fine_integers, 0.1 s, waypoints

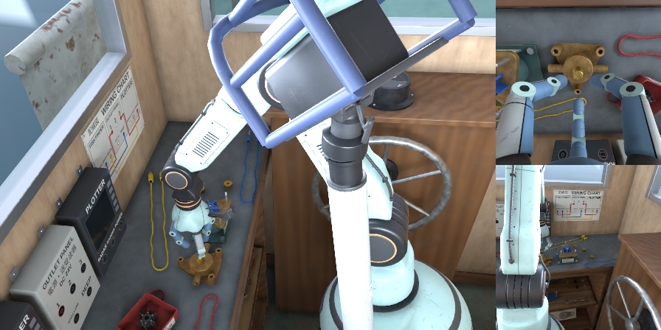R 368 125 97, 0 0 -100, 9 100 0, 38, tips 0 -27 147, 23 14 146, -23 14 146. Base. Camera -201 651 1010, 45 -60 -66, -83 -56 -5
36827,12497,9680,-1480,-31336,-59,3777,0,-2654,14658,2332,1370,14610,-2337,1366,14647,0,0,0

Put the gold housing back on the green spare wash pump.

36757,12250,7104,-1477,-31338,-59,3841,0,-2642,14656,2408,1375,14612,-2325,1368,14645,-21,3,0
